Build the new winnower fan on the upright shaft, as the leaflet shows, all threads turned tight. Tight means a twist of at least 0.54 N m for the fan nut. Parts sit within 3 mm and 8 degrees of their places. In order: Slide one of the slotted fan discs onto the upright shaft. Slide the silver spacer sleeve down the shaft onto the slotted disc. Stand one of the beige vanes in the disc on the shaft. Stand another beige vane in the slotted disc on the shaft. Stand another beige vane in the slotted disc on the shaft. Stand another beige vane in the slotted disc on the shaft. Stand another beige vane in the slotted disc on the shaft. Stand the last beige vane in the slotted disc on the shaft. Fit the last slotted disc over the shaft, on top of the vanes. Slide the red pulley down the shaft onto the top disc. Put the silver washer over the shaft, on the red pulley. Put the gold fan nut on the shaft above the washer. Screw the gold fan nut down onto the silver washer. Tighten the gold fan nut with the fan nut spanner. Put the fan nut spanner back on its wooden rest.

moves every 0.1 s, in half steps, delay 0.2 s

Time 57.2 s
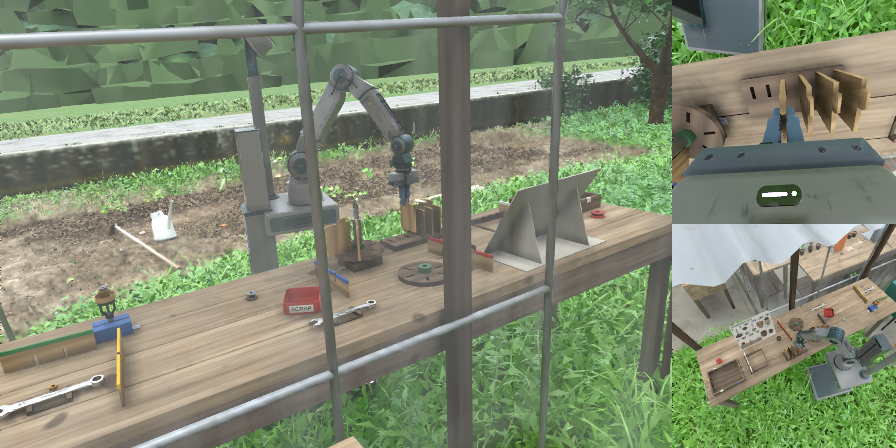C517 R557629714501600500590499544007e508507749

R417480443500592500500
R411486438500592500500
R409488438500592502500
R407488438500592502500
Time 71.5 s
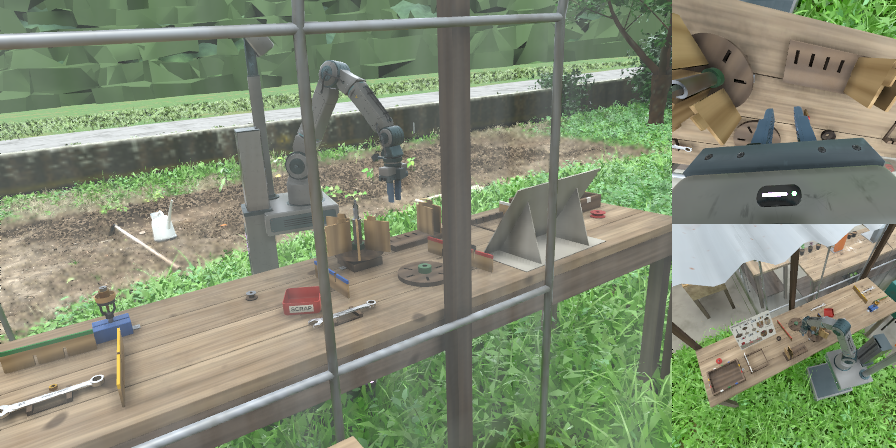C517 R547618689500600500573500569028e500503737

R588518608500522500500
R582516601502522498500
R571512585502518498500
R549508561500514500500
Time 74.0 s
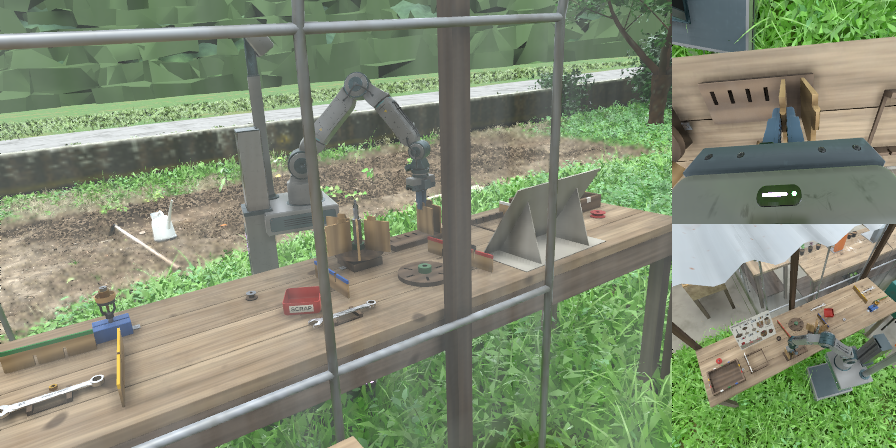C517 R575638724501600501587499549007e521516753

R500478500
R500452500500498500500
R500426498500478498500
R490418492500456500500
R462434473500432500500
R431460455500416500500
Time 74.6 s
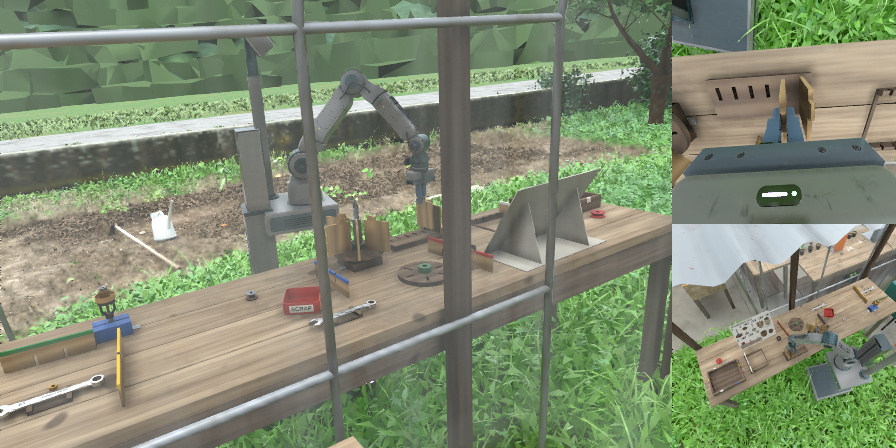C517 R575632724501600501587499550007e517512753

R409480440500408500500
R403486436500408502500
R403490436500408502500
R403490436500406502500
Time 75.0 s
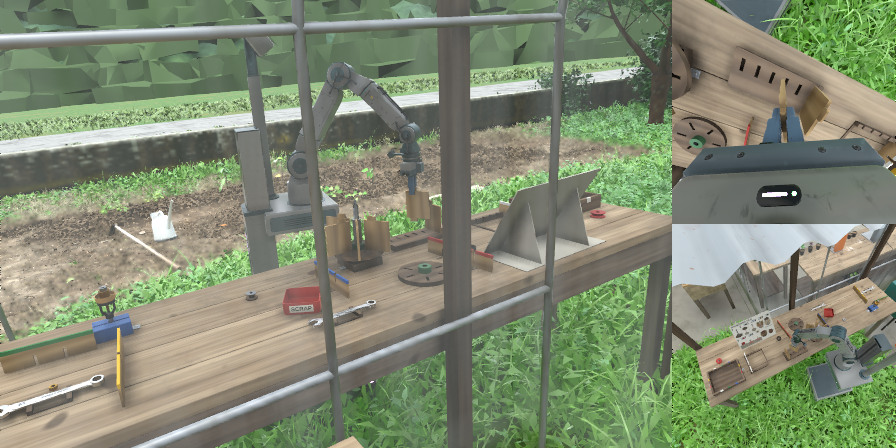C517 R566620718502600501553499585007e504504746

R401490434500406500500
R401488434500406500500
R403488436500406500500
R403488436500406502500
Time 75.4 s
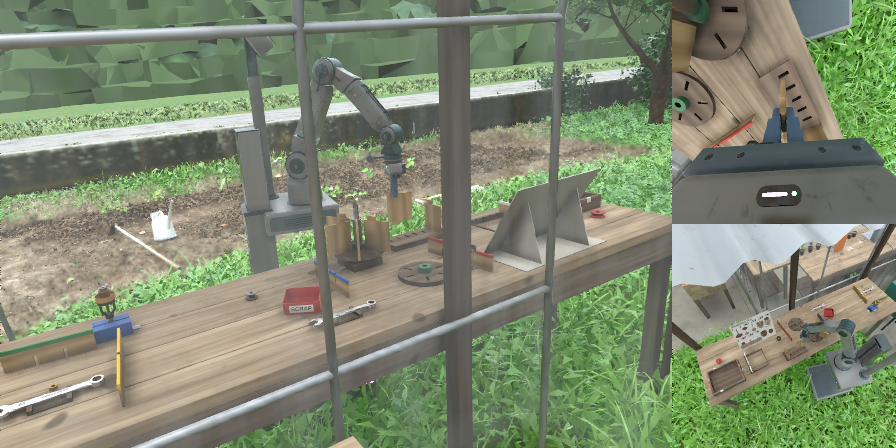C517 R544618703501600501484499599007e491499738

R403490436500406502500
R405492436500406500500
R411498440500408500500
R421510447500410500500
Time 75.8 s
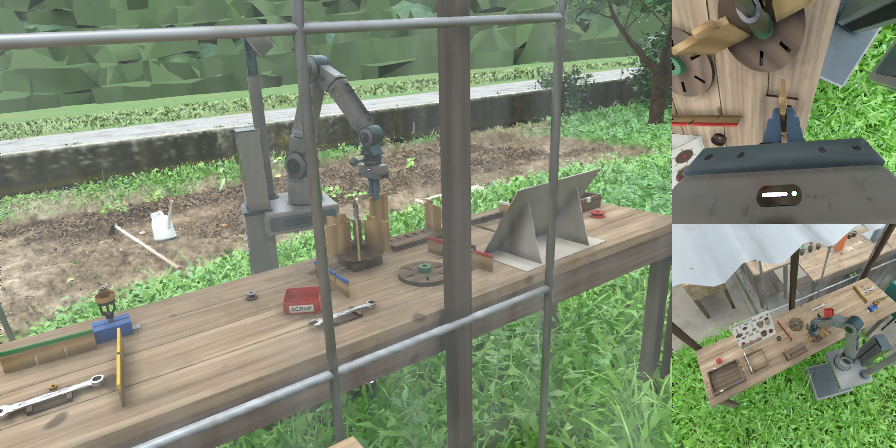C517 R525616690500600501428499569007e481496734

R447528465498422500500
R472540482498440500500
R492530496500466502500
R500512500500486502500
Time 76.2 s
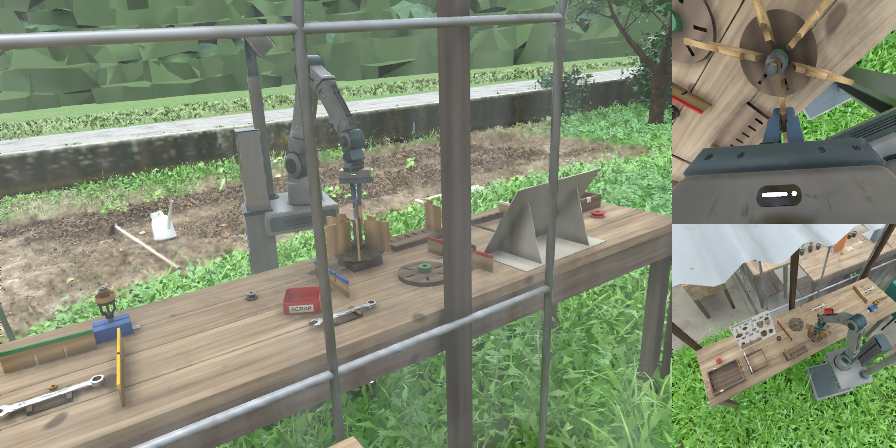C517 R510617680500600501402500522007e476496730

hold
hold
hold
R500508498500500498500
